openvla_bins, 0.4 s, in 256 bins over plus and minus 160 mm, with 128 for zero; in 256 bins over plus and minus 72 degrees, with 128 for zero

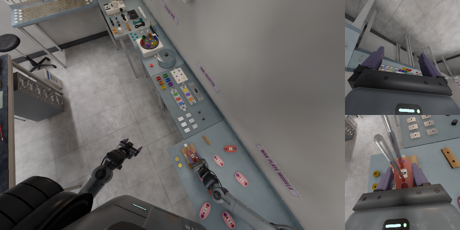R 146 293 864, -36 -44 82, 89 -42 16, 51. L -254 194 783, 9 -8 99, -86 -50 4, 94. Base. Camera 984, 0 -36 -93

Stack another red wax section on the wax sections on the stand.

130 131 125 128 128 128 170 128 128 128 128 128 128 255 128 128 128
